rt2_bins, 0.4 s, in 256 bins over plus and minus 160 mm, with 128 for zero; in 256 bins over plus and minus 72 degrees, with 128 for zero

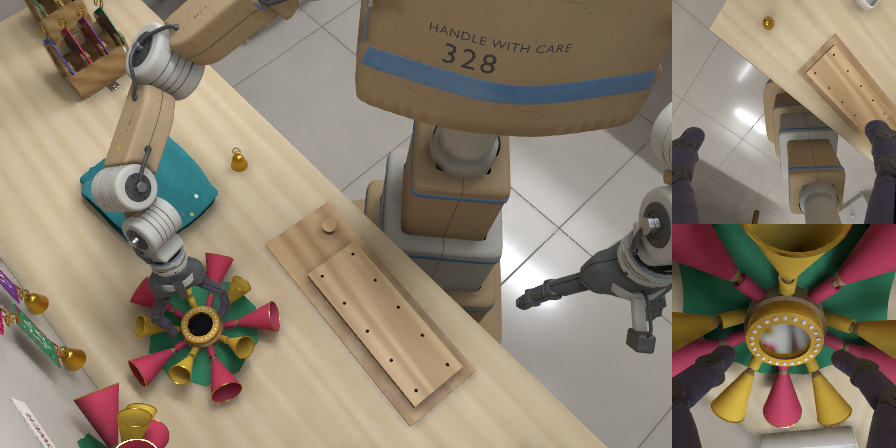R 356 -458 58, 33 19 -92, -50 87 0, 78, tips 0 -48 146, 0 47 147. L 399 91 426, 0 0 -100, 0 -100 0, 126, tips 0 75 146, 0 -74 147. Base. Camera 658 -201 1130, -43 -2 -90, -9 100 2

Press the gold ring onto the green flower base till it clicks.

0 127 128 112 128 128 128 96 128 128 128 128 128 128 128 128 128 128 128 128 0 128 128 128 128 128 128 128 128 128
